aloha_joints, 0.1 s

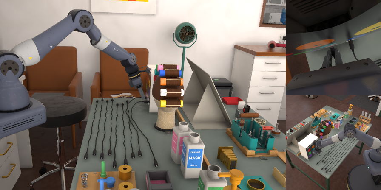R joints 15 67 55 -19 40 46, 692 -214 59, 26 -28 -92, -74 -67 0, 12. Torso joints 524. Base. Camera -440 -1042 545, 76 56 -32, 60 -80 4
[0.257, 1.171, 0.957, -0.328, 0.703, 0.796, 0.11, 0.524, 0.000, 0.000, 0.000]

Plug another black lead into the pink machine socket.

[0.268, 1.195, 0.907, -0.321, 0.717, 0.774, 0.00, 0.524, 0.000, 0.000, 0.000]
